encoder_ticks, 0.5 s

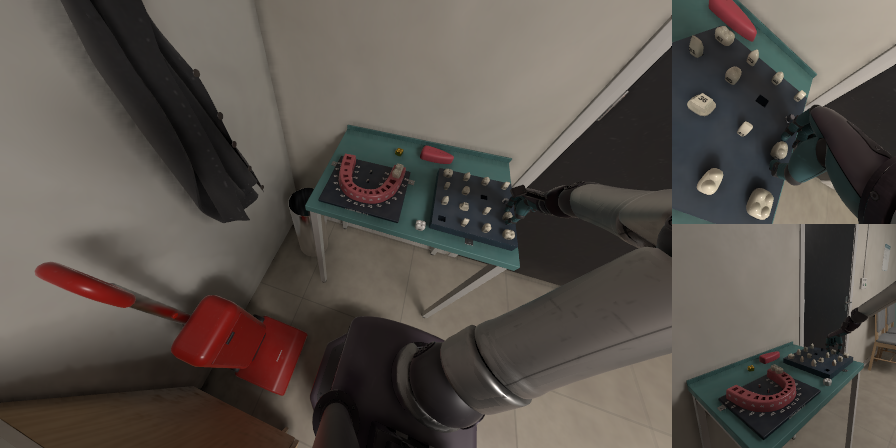R joints 40 32 17 95 21 22 -46, 586 -195 844, 0 0 -100, 100 1 0, 21, tips 16 22 124, 15 72 125, 7 43 74, -10 40 66, -21 39 59. Torso joints 543. Base. Camera 9 177 1416, 52 19 -83, 34 -94 0
2506,2413,2246,3131,2285,2302,1529,21,16,22,124,15,72,125,7,43,74,-10,40,66,-21,39,59,543,0,0,2048

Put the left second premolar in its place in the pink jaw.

2507,2411,2248,3135,2286,2300,1528,0,15,29,124,15,61,126,7,44,73,-10,40,66,-21,39,59,543,0,0,2048
